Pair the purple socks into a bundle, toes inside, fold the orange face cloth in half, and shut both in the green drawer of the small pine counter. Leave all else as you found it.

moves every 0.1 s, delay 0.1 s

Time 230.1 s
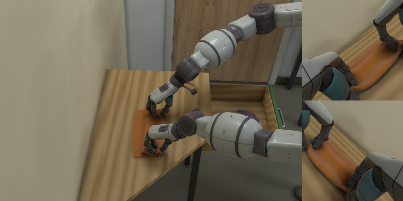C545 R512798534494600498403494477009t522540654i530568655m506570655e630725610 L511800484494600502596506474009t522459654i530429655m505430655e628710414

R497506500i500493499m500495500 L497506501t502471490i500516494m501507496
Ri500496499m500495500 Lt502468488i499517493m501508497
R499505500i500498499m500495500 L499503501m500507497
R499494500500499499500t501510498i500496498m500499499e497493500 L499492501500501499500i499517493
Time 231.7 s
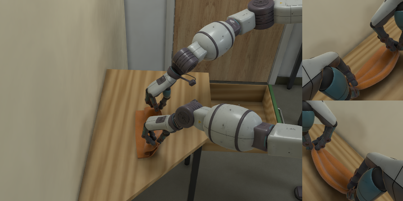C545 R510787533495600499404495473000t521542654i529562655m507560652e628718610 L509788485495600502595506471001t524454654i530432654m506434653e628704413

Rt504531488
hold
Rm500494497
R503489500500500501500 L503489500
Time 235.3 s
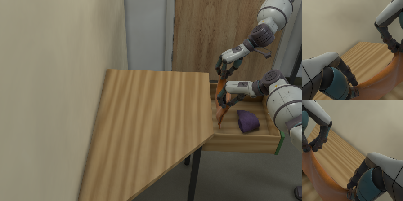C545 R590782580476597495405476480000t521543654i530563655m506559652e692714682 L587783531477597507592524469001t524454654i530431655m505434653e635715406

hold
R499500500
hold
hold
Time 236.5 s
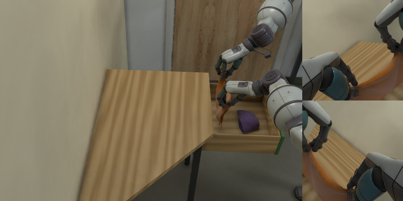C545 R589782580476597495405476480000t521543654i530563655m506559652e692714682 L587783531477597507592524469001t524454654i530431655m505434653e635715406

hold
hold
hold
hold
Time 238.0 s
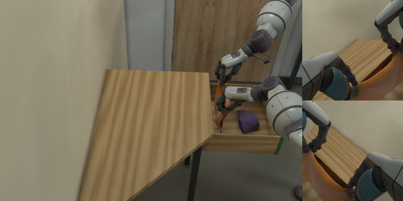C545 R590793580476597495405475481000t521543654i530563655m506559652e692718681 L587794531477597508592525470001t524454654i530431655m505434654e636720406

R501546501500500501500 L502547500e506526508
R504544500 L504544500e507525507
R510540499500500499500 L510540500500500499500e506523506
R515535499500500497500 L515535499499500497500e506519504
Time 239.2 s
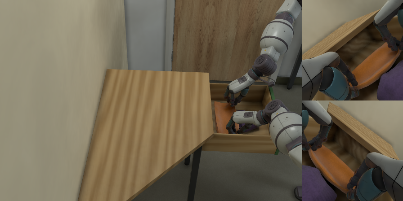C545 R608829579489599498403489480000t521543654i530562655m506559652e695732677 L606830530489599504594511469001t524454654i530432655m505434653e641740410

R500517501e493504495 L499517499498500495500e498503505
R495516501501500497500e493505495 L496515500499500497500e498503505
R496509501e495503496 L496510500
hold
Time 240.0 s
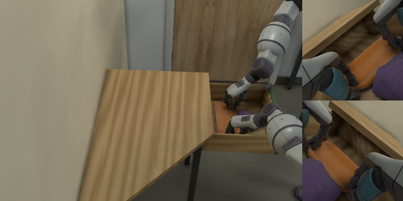C545 R608836580495600499402495480000t521543654i530562655m506559652e692734675 L606837530495600502595505469001t524454654i530432655m505434653e641741413

L499500500
L499501500
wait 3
R501501500t503527490i499483493m501498498 L501500500t500474490i499516494m501504498
R503501500t502510496i500503500m500511501 L502500499t499492496i499501498m500493500
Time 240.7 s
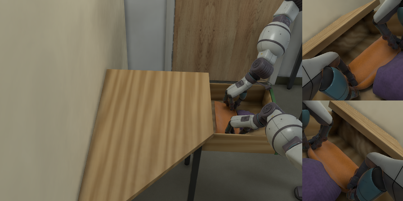C545 R608836580495600499402495480000t521543654i530562655m506559652e692734675 L605837530495600502595505469001t524454654i530432655m505434653e641741413

R503500500t500489499i501520500m500521502 L503501499t497513499i500484500m500487500
R503500501t501481500i501526499m500525502 L503501499t497521500i500483500m500482501
R503500501t501479501i501525499m500520501 L503500499t497523500i500479500m500481501
R503500500t500489500i500514499m500513500 L503500499t499512500i500484500m500482501
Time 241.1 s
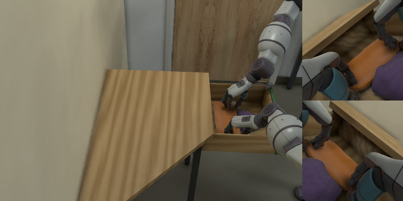C545 R609836580495600499402495480022t521536653i530578655m506578654e693734675 L606837529495600502595505469022t522464653i530420654m506422653e641741413

R503500500t500497500i500504500 Lt500503499m500486500
R503501501i500499500 L503500500t500499500i500499500
R503501501m500501501 L503500500i500504500
R503500500t500501500 L503500499i500505500m500502500
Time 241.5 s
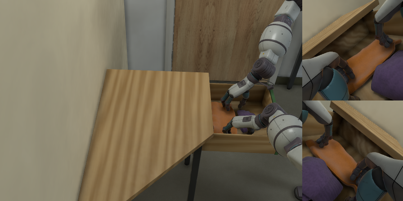C545 R611836580495600499402495480045t522525653i530591654m506590654e694734676 L607837529495600502595505469051t521475653i530405654m506403654e642741412

R503500500 L503500499m500506500
R503500501 L503501499m500507500
R503500501 L503501499
R503500500 L502500499
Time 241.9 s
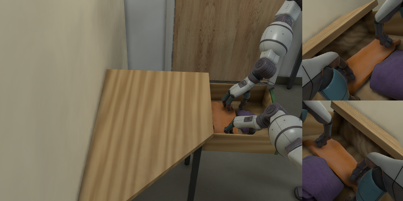C545 R612836580495600499402495480044t522525653i530590654m506591655e694734676 L609837529495600502595505469046t521475653i530409654m506406654e642742412

R503500500 L502500499m500501501
R503500500 L503500499m500501501
R503500501m500499499 L503500499
R503498501 L503497500
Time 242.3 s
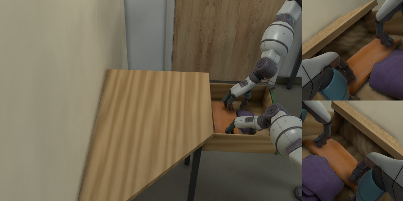C545 R613836580495600499402495480044t522526653i530590654m506591655e695734677 L610837528495600502595505469045t521475653i530410654m506409655e643742411

R501485500 L502484500e496490497
R500470500 L501468500e493483495
R499461499 L500459499500499501500e493480493
R499460499 L503457500501499502500e496482493
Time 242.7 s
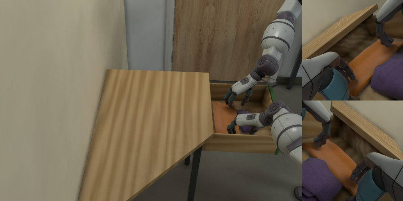C545 R614830580495600499402494480044t522526653i530590654m506590654e696731678 L611831528494600502595506469044t521475653i530410654m506410655e641739410

R495455498 L504452500502497506500e498486492
R493451498 L507448499502495510500e500490493
R493450496 L513449499503495513500e502497495
R491448495 L519453500503495514500e502502498
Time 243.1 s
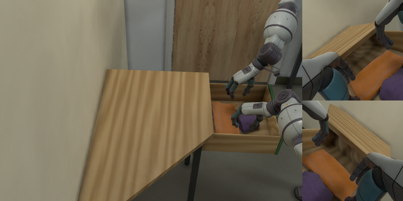C545 R612811580495600499402494480044t522526653i530590654m506590654e696723681 L612811528486599504595514473044t521475653i530410654m506410655e641733406

R491449494500501500500 L526469499503495516500e504514503
R490449493500502500500 L531483499503496518500e507523508
R491450488500505501500 L538495499503497519500e509531511
R491454485499507503500 L542499499503497519500e510535516
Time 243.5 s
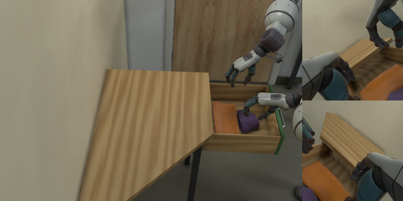C545 R609792578494600499402494481044t522526653i530590654m506590654e694715682 L619796528467594507592534480044t521475653i530410654m506410655e643737406

R494472489500505502500 L543501500503497519500e516542517
R497490496 L543501500503497519500e528550513
L543502500503497519500e540556509
R500500501 L543503499503497520500e548555506
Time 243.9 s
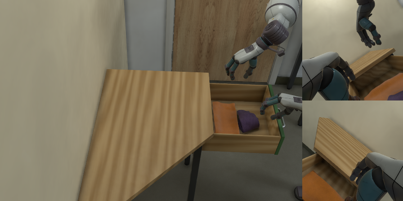C545 R606777573492600499401491488044t522526653i530590654m506590654e689713681 L637794527441580510579560486044t521475653i530410654m506410655e650753411

L542506499503497520500e552551504
L541512500503497519500e554546504
L542522501502496515500e546539510
L543531501501496511500e545535512
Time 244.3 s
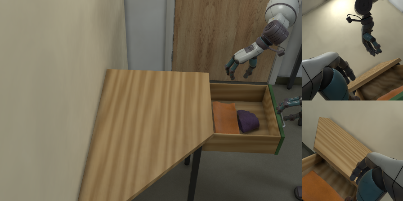C545 R606777573492600499401491488044t522526653i530590654m506590654e689713681 L653795527421561510560579492044t521475653i530410654m506410655e670774413

L541539502500496508500e557535507
L536544502500496507500e570534502
L524546501500497503500e569525497
L511546501500499497500e562516494
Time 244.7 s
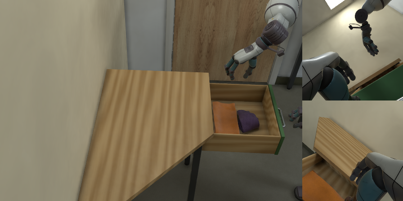C545 R606777574492600499401491488044t522526653i530590654m506590654e689713681 L669809527413550506550587497044t521475653i530410654m506410655e693788416

L498545500500500493500e545508495
L490543500500500491500
L490528500
L496511501500501497500
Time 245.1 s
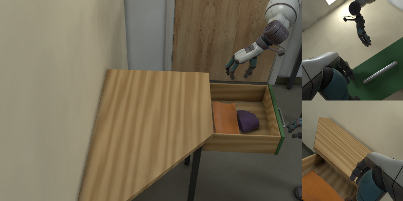C545 R606777573491600499401491488044t522526653i530590654m506590654e689713681 L671828527417555504555583498044t521475653i530410654m506410655e712793414

L500501500
hold
hold
hold
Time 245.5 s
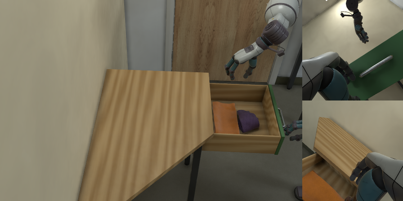C545 R606777573492600499401491488044t522526653i530590654m506590654e689713681 L670831527418557505557582497044t521475653i530410654m506410655e712793414

R499514495500501496500t500503500i500498500m500498500
R497528490501502491500t500504500i500496500m500496500e479510487
R497536486501502489500t500504500e475513484
R496534487501501489500t500504500i500496500m500496500
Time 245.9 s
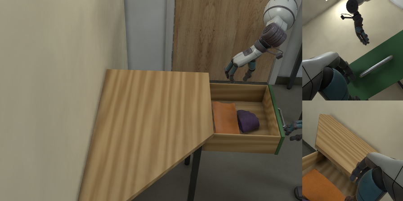C545 R606783572498600499401497490040t522528653i530588654m506588654e685715678 L670831528418557505557582497044t521475653i530410654m506410655e712793414

R497534487501501489500t500503500i500496500m500496500
R498533488501501489500t500503500
R498534487501501490500t500504500i500496500m500496500
R497534488501502490500i500496500m500496500e480513481
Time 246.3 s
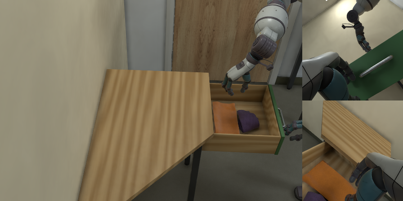C545 R605797566514599500401514492031t522532653i530583654m506583654e676722671 L670831527418557505557582497044t521475653i530410654m506410655e712793414

R497535488501502489500t499504500
R497534490501501490500t499504500i500496500m500496500
R499532492501501493500t500504500i500496500
R500529495501501497500t500504500i500496500m500496500
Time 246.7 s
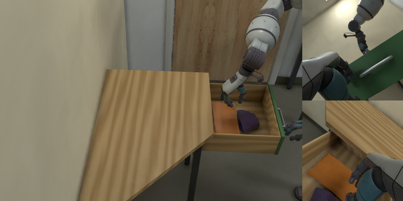C545 R605812561529596501404529494022t521536653i530579654m506579654e668728663 L670831527418557505557582497044t521475653i530410654m506410655e712793414

R501528496500501498500t500504500i500496500m500496500e496511491
R501528497500501499500t500504500i500496500
R500526498500501499500t500504500i500496500m500496500
R501524499t500504500i500496500m500496500
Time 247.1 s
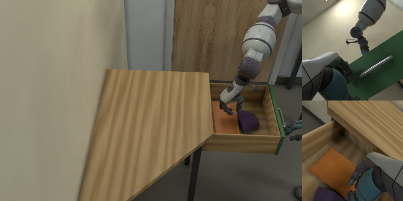C545 R605823560533594502406533495012t521541653i530574654m506574654e666733658 L670831528418557505557582497044t521475653i530410654m506410655e712793414

R500518499t500504500i500496500
R501516499t500504500i500496500m500496500
R500515499t500504500i500495500m500496500
R500514500t500504500i500495500m500496500
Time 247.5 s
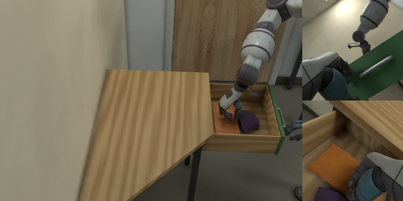C545 R605832559534594501406534496003t522546653i530569654m506570654e666738656 L670831527418557505557582497044t521475653i530410654m506410655e712793414

R500509500t500504500i500496500m500496500e499501498
Rt500504500i500495500m500496501
Rt500505500i500495500m500496501
Rt500506499m500496500
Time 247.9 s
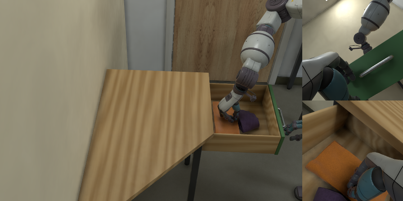C545 R605836559534594501406534496000t522549654i530564655m506564654e666738655 L669831527418557505557582497044t521475653i530410654m506410655e712793414

Rt500509498i499494498m500498499
Rt502519493i499487495m501495497
R500502500t503528488i498480491m501492495
R501503500t504530487i498479491
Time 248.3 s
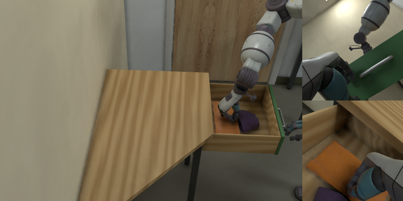C545 R605836559534594501406534496000t521551654i530563655m506561654e666739655 L670831527418557505557582497044t521475653i530410654m506410655e712793414

R505503500
R509501500
R511501500i495483492
R512501500
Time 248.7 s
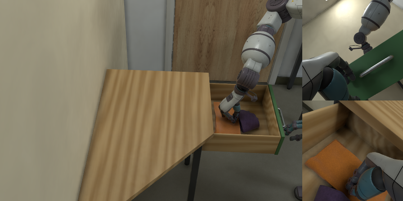C545 R607836559534594501406534496000t520554653i533560654m506560653e667739656 L670831527418557505557582497044t521475653i530410654m506410655e712793414

R512501499
R512501499i498480491
R512501499
R513501500
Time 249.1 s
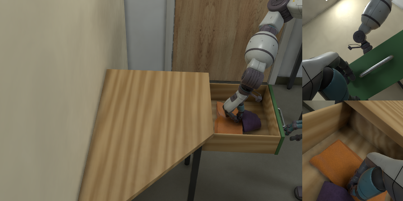C545 R611836559533594501406533496000t519554653i530562655m506560653e669740657 L670831527418557505557582497044t521475653i530410654m506410655e712793414

R513502500
R512502500
R508501500
hold
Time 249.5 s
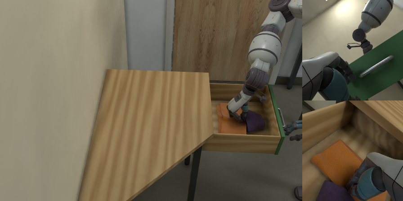C545 R616836559533594501406533496000t519554653i530562655m506560653e671740659 L670831527418557505557582497044t521475653i530410654m506410655e712793414

hold
hold
hold
R498494500e496495500
R496486500e495491502
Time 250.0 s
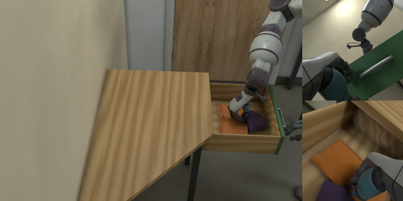C545 R617836559534594501406534496000t519554653i530562655m506560653e671740659 L670831527418557505557582497044t521475653i530410654m506410655e712793414

R493477500500500502500e496488504
R493470500500500504500
R492464501500500505500
R493462503500500505500
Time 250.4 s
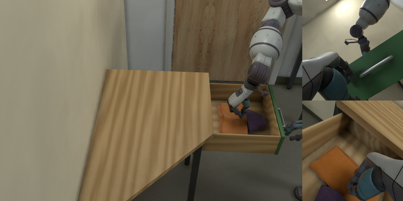C545 R614826559530595501405530496000t519554653i530562655m506560653e670736661 L669831527418557505557582497044t521475653i530410654m506410655e712793414

R492458507499499507500t502498500i499503500m500504501e506480514
R492454512499498509500e510476519
R492452517499498511500e515475522
R492451519499498511500t503514496i499490496m500497499e519476522
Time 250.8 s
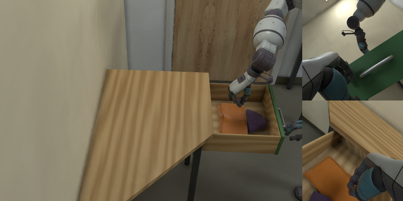C545 R611808562519598501402519494000t519552653i530565655m506563654e673728666 L670831527418557505557582497044t521475653i530410654m506410655e712793414

R492450520499498511500e521475522
R492451520499497511500t502505498i500496498m500499499e522475521
R492452519499497511500t502499500i501500500m500501500e523476520
R493454518499498510500
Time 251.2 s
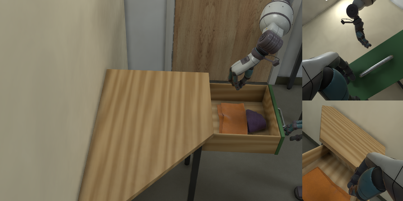C545 R607787570502600500400502490000t519553653i530565655m506563654e681718676 L670831527418557505557582497044t521475653i530410654m506410655e712793414

R496471512499499506500t502501499i501498499
Ri500498499m500499500
R499501500t501502499i500498499
hold
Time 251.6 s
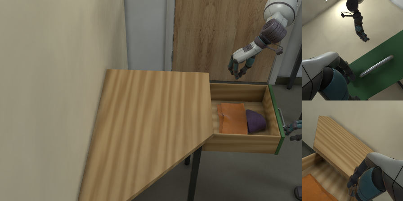C545 R605777574494600499401494489000t520552652i531565655m506564654e688712681 L670831527418557505557582497044t521475653i530410654m506410655e712793414

Rt501501500i500499500 L498500500
Rt501490502i500510502m500509502 L489500501
Rt500469503i502529503m500525503 L477500501
Rt501463502i500539501m500537501 L463500502e481496501
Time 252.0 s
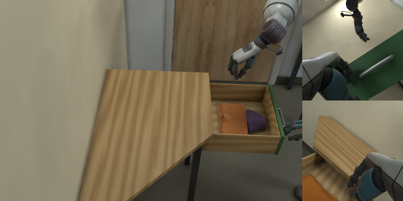C545 R605777574495600499401494489002t521547653i531570656m506568655e688712680 L667831528418557505557582497044t521475653i530410654m506410655e711793414

Rt500467499i499528499 L455500502e476495501
Rt500479498i498518497m500514498 L449500503m500498500e474494502
Rt500490498m500511498 L448500503e475494502
Rt500497499i500504499 L448499502i500499501e476493502
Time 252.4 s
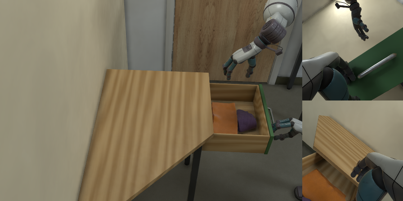C545 R605777574495600499401495489074t521509654i530606655m506601655e688712680 L648831529418557505557582497043t521475653i530411654m506411654e703791415

Rt501500500 L448499502m500497500e476493503
L449499502i500498500e476493504
L449500503e477493505
L449499503e477493506
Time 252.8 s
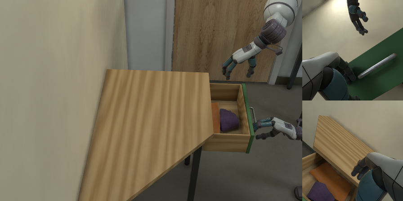C545 R605777574495600499401495489081t521507653i530609655m506608654e688712680 L627831530418557505557582497044t521475653i530411655m506410654e693788416

L449499503i499498501m500498501e477493507
L449499503e477493507
L449500502e478493508
L449500502e478493509
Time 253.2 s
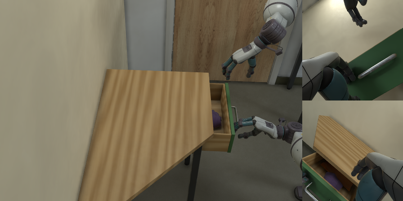C545 R605777574495600499401495489081t521507653i530609655m506609654e688712680 L605831531418557505557582497045t521475653i529410655m506409655e683786420

L452500502e479493510
L462499502i500498500e483494508
L474499501i501498500
L482500501
